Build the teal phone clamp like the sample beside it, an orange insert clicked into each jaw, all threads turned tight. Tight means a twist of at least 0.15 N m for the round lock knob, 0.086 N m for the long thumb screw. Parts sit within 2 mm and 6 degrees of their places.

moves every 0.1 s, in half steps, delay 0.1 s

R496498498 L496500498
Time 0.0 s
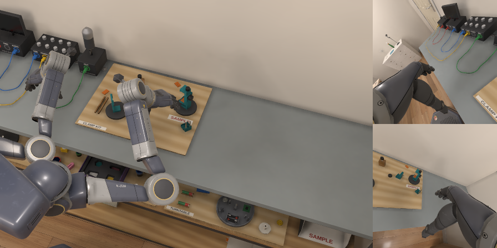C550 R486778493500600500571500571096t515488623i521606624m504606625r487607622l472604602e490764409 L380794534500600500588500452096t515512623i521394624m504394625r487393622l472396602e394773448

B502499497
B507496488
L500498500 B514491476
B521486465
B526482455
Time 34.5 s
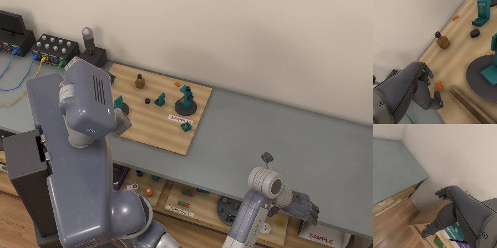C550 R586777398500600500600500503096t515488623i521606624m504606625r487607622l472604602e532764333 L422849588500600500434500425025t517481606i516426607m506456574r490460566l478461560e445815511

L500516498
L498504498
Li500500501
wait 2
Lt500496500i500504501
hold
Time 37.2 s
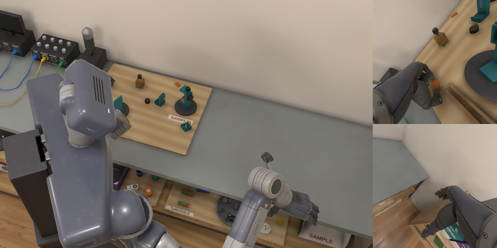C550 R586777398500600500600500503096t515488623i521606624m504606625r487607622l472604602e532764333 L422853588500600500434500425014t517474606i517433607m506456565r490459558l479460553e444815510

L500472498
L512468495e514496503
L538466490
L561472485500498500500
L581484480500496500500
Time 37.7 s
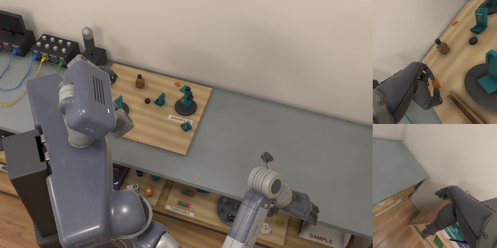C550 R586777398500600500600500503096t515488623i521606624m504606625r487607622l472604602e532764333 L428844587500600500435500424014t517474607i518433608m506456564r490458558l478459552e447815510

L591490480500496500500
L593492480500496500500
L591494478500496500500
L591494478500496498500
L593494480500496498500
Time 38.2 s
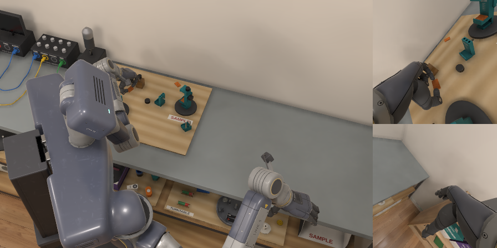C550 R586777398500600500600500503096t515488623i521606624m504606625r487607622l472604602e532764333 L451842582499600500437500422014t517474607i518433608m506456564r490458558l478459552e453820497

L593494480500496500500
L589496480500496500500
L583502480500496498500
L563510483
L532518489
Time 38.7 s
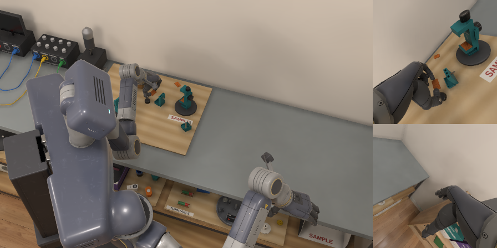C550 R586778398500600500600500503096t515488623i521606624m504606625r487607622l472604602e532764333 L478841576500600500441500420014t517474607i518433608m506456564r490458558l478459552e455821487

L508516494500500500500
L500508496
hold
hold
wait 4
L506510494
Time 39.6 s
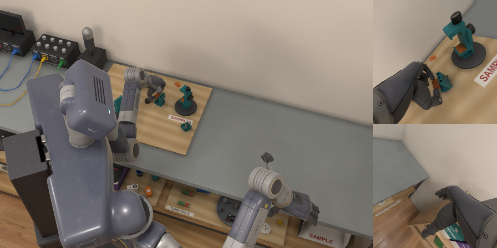C550 R586777398500600500600500503096t515488623i521606624m504606625r487607622l472604602e532764333 L481844574500600500441500419014t517474607i518433608m506456564r490458558l478459552e454822485

L514522489500498500500
L512524489
L506520494
L502516498
L500512498
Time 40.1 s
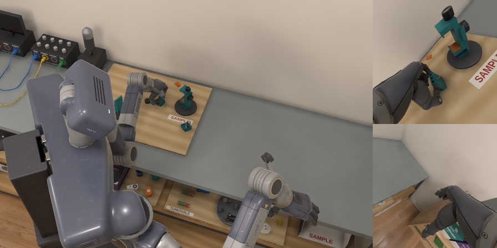C550 R586778398500600500600500503096t515488623i521606624m504606625r487607622l472604602e532764333 L483849573500600500442500419014t517474607i518433608m506456564r490458558l478459552e452823482

L498508498
hold
L498500500
hold
hold
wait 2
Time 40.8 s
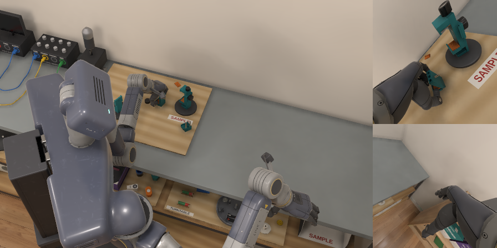C550 R586778398500600500600500503096t515488623i521606624m504606625r487607622l472604602e532764333 L483851573500600500441500419014t517474607i518433608m506456564r490458558l478459552e451823482

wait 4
L498502500
hold
hold
Lt500498499i500502499
Lt500500501i500501500
Lt500502500i500499500
Lt500503500i500497500
Lt500505501i500495500
L498500500t499505500i499493500m500500503r500500502l500500502
Lt499504500i499494500m500500506r500502503
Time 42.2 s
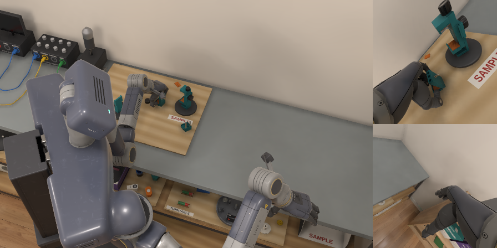C550 R586778398500600500600500503096t515488623i521606624m504606625r487607622l472604602e532764333 L483851573500600500441500419020t517478607i517429608m506456564r490458558l478459552e451824482

Li499497500m500500506r500501506l500502505
Lm500500506
Lr500500504l500500503
Lm500500503l501500502
Lr500500502
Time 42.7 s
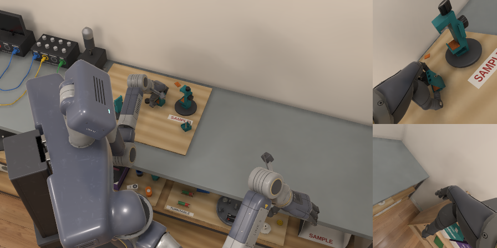C550 R586777398500600500600500503096t515488623i521606624m504606625r487607622l472604602e532764333 L483851573500600500441500419025t516481607i516425608m506456573r490460565l478460558e451824482

L498490500
L496476502l500500501
L488454509e527488517
L473430517
L473436519
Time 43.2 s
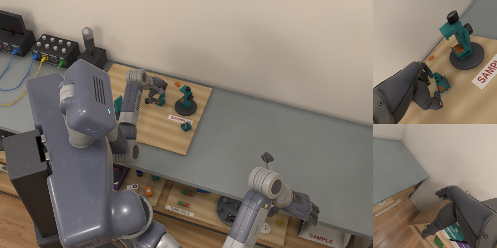C550 R586777398500600500600500503096t515488623i521606624m504606625r487607622l472604602e532764333 L482844574500600500441500419025t516481607i516425608m506456574r490460566l479461559e454822483

L484470511
hold
L498498498
hold
hold
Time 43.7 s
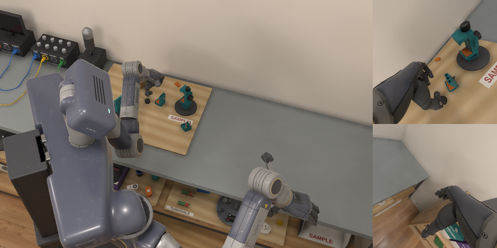C550 R586777398500600500600500503096t515488623i521606624m504606625r487607622l472604602e532764333 L479837576500600500441500419025t516481607i516425608m506456574r490460566l479461559e458820488

hold
Lt504498501i500497502m500500501
Lt526485503i500481507m500501515r500501505l500500501
Lt545465497i501458505m498471545r498491534l499500516
Lt545447482i505443490m497418543r494449553l493479540
Lt523439469i508459487m499399512r493405530l482435536
L498500500t496448469i509479487m501427484r495413499l481421507
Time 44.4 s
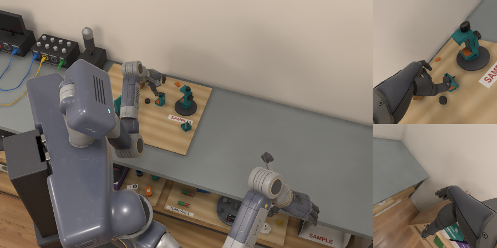C550 R586777398500600500600500503096t515488623i521606624m504606625r487607622l472604602e532764333 L479837576500600500441500419031t562448605i517381613m504424623r488448605l478459581e458820488

Lt485469481i506491492m501471483l486444485
Lt492490493i502499499m500495495
Lt496506506i494521518m499520512r500507504l498497497
Lt494521513i491555529m499567515r502549516l501516510
Lt483534513i492580522m501595482r505588493l512558512
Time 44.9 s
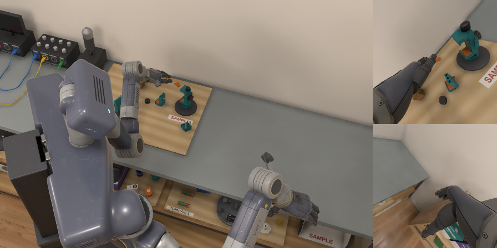C550 R586777398500600500600500503096t515488623i521606624m504606625r487607622l472604602e532764333 L479837576500600500441500419023t560399576i524364605m504358612r483364606l458381588e458820488

Lt472542502i497564507m503574456r506580460l519576482
Lt471535495i501536498m502533458r506542448l515556463
Lt480524493i500510498m501506481l509519465
Lt490511496i500504499m500502493l503502483
Lt497503498i500503499m500500495r500500497
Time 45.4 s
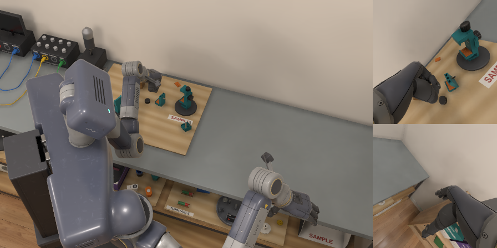C550 R586777398500600500600500503096t515488623i521606624m504606625r487607622l472604602e532764333 L479837576500600500441500419000t526452584i517446626m506456579r490459569l477461567e458820488

L500502498498500496500t498502498i501505499l501500497
L502504498494500490500
L506510496487500485500t499501499
L510514494483502477500
L510520494483502475500
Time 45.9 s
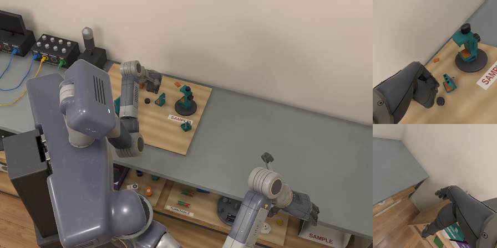C550 R586777398500600500600500503096t515488623i521606624m504606625r487607622l472604602e532764333 L480839575507600495441500419000t521456580i518452624m506456574r490459566l478461560e458820489

L510528494487502481500
L508534494493500488500
L504534496498500496500
L502532496
L498536496
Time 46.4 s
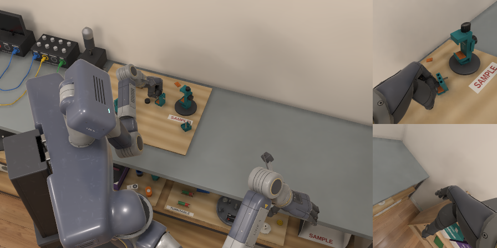C550 R586777398500600500600500503096t515488623i521606624m504606625r487607622l472604602e532764333 L483846574521597485440501420000t521456580i518454624m506456574r490459566l478461560e457820489

L498542494
L496548492i499495502
L496550490i498493503
Li498491503
Li498492503
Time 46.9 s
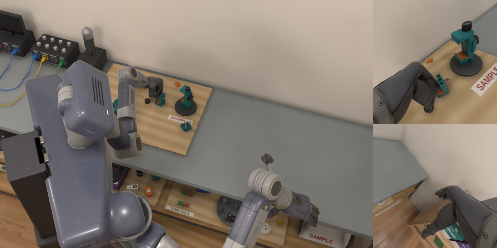C550 R586778397500600501600500503096t515488623i521606624m504606625r487607622l472604602e532764334 L484847575523597488441504419000t521456580i518459622m506456574r490459566l478461560e457820489

hold
Li498491503
Li498490503
Li498488504
L493534488i497488504
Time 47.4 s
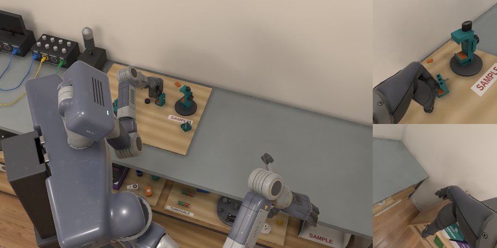C550 R586778397500600501600500503096t515488623i521606624m504606625r487607622l472604602e532764334 L484847575523597487441503419000t521457581i518459622m506456574r490459566l478461560e457820489

L494506490i497487504
L492472496i498488504
L488434505i498488503
L486428505i500498500
L490462500i501504499
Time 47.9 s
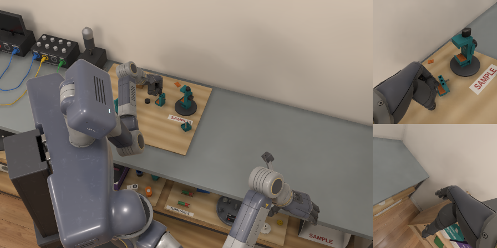C550 R586778398500600500600500503096t515488623i521606624m504606625r487607622l472604602e532764334 L483840574521597484440500420000t521456580i516447626m506456574r490459566l478461560e459819492

Li501504499
hold
hold
hold
L498498500
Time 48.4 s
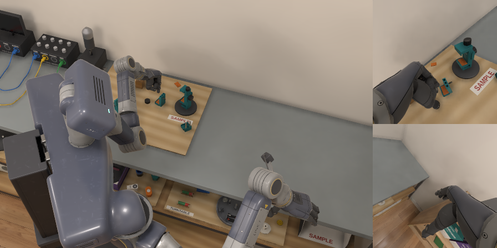C550 R586777398500600500600500503096t515488623i521606624m504606625r487607622l472604602e532764333 L482836574521597485440500420000t521456580i517452625m506456574r490459566l478461560e460818494

L498492498
L498484498
L498484500
hold
hold
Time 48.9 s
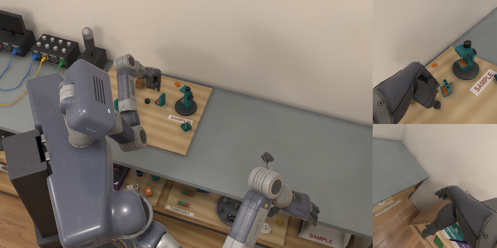C550 R586777398500600500600500503096t515488623i521606624m504606625r487607622l472604602e532764333 L482833575521597485440500420000t521456580i517452625m506456574r490459566l478461560e461817495

hold
Lt499500502i499497501
Lt499502518i498483504
Lt497519538i497463503
Lt495542540i498452499
Lt496551522i500460495l501500500
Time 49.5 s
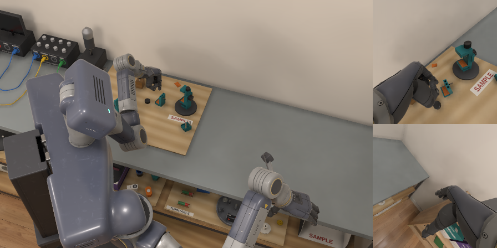C550 R586777398500600500600500503096t515488623i521606624m504606625r487607622l472604602e532764333 L482833575521597485440500420000t520459601i515435628m506456574r490459566l478461560e461817495

Lt498534505
Lt499518498
hold
hold
hold
hold
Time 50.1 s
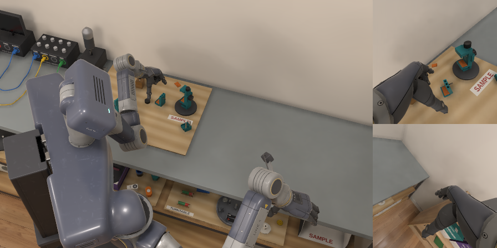C550 R586777398500600500600500503096t515488623i521606624m504606625r487607622l472604602e532764333 L482833575521597485440500420069t515512623i515399625m506456574r490459566l479461560e461817495

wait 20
L506484508500488502500t500492501i500503500
L515468515500476504500t500485501i500511500
L523454523500464508500t500485498e538480508
L529446533501454512500t500488493i500506497
L532454535501450512500t500488486i499508487
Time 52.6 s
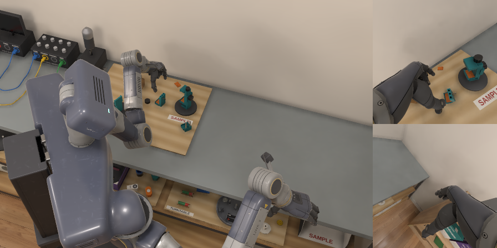C550 R586777398500600500600500503096t515488623i521606624m504606625r487607622l472604602e532764333 L485827578520597488455498411050t515498624i515410626m506456574r490459566l479461560e465815496

L532470535501448512500t500490485i500511482
L532486535501448512500t501491490i501510486
L532498537500448510500t501495495i501503494
L530512537501448512500i500503499
L530526535501450512500t500497499i500501499r500500499l500500499
